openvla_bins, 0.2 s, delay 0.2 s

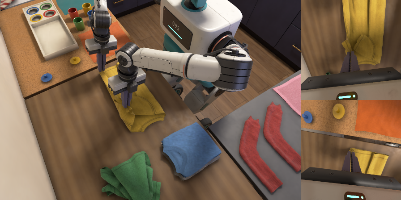R -241 -156 979, -20 61 77, 83 -31 47, 4. L -100 14 821, -13 59 79, 82 -39 43, 4. Base. Camera 808, -1 -51 -86

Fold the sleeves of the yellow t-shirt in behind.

130 128 130 121 117 135 4 139 125 137 120 112 120 2 128 128 128
